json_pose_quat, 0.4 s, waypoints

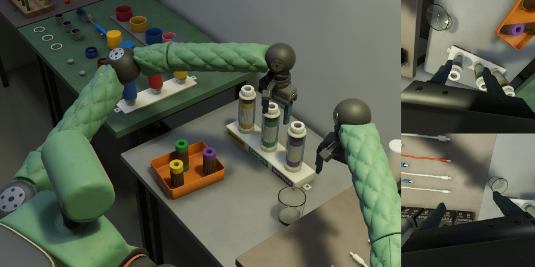R 591 -453 233, 0 0 -100, 0 100 0, 110. L 764 -162 201, 1 0 -100, 13 99 0, 70. Camera -467 -785 1292, 61 45 -65, 58 -81 -2
{"right": {"position": [0.591, -0.453, 0.233], "rotation": [0.001, 0.000, -1.000, 0.000], "gripper": 0.110}, "left": {"position": [0.764, -0.162, 0.201], "rotation": [0.004, 0.065, 0.998, 0.000], "gripper": 0.070}}

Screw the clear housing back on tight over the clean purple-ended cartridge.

{"right": {"rotation": [0.002, 0.000, -1.000, -0.001]}, "left": {"position": [0.727, -0.141, 0.217], "rotation": [0.001, 0.065, 0.998, 0.000]}}
